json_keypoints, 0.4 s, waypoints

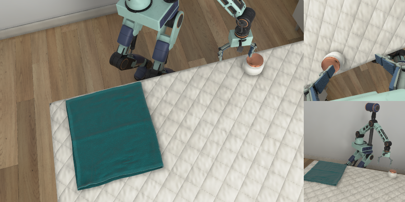R 46 578 758, 0 0 -100, 60 -80 0, 138. Camera 1014 790 2039, -37 -31 -88, -52 85 -8
{"arm": {"points": [45.5, 578.7, 878.4, -1.4, 641.7, 758.2, 92.5, 514.9, 758.7]}}

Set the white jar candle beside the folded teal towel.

{"arm": {"points": [-39.2, 666.1, 855.9, -77.2, 735.8, 736.2, -2.2, 596.9, 735.6]}}
